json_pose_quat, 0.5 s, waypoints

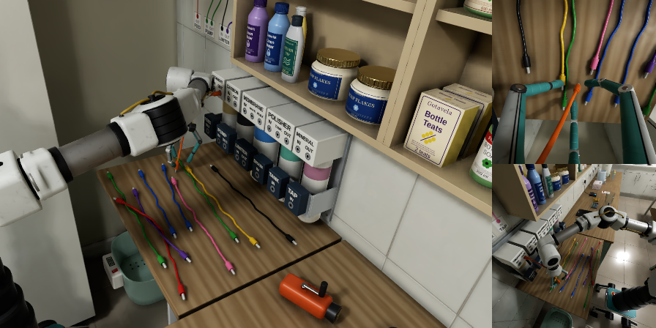R 622 133 52, 0 5 -100, -89 46 2, 50, tips 0 -32 199, 27 16 199, -27 15 199. Base. Camera 126 -899 780, 51 67 -54, 82 -57 8
{"arm": {"position": [0.622, 0.133, 0.052], "rotation": [0.012, -0.518, 0.855, 0.022], "gripper": 0.050, "thumb": [0.000, -0.032, 0.199], "index": [0.027, 0.016, 0.199], "middle": [-0.027, 0.015, 0.199]}, "base": [0.000, 0.000, 0.000]}

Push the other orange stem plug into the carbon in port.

{"arm": {"position": [0.606, 0.115, 0.065], "gripper": 0.035, "thumb": [0.000, -0.023, 0.198], "index": [0.018, 0.010, 0.198], "middle": [-0.018, 0.010, 0.198]}}
